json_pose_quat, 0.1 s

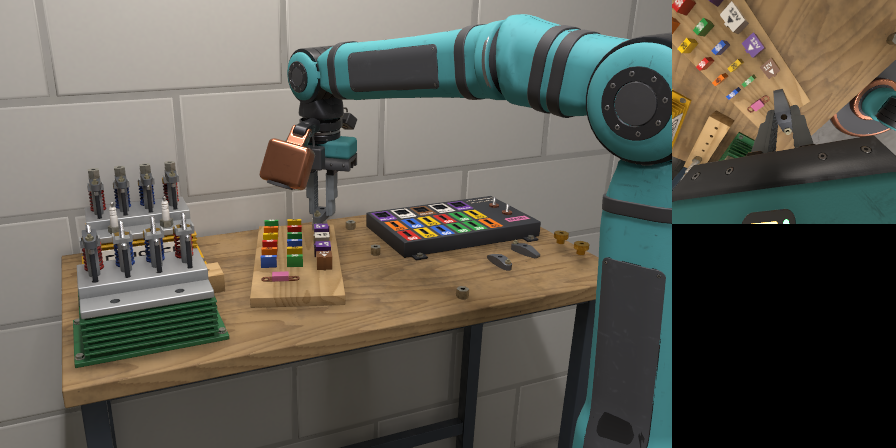R 625 100 154, 0 -1 -100, -75 -66 0, 20. Base. Camera -335 613 531, 82 -46 -35, -49 -87 0
{"arm": {"position": [0.625, 0.100, 0.154], "rotation": [0.003, 0.912, -0.410, 0.001], "gripper": 0.020}, "base": [0.000, 0.000, 0.000]}

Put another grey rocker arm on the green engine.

{"arm": {"position": [0.630, 0.188, 0.178], "rotation": [0.000, 0.946, -0.325, -0.005], "gripper": 0.000}}
